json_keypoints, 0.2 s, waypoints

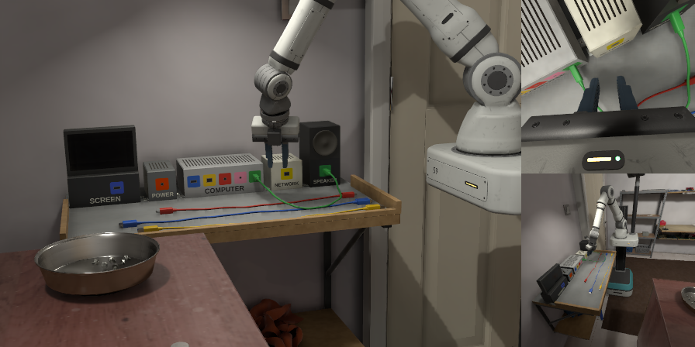R 476 -285 88, -13 -36 -92, -93 37 -1, 25. Base. Camera 921 1328 442, -23 -95 -22, -97 25 -3
{"arm": {"points": [492.2, -241.7, 198.5, 497.6, -293.4, 88.0, 455.3, -276.7, 87.5]}, "base": [0.0, 0.0, 0.000]}

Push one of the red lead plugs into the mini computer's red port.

{"arm": {"points": [467.5, -233.1, 198.2, 458.3, -282.0, 86.7, 422.6, -253.9, 86.6]}, "base": [-0.2, 0.0, 0.000]}
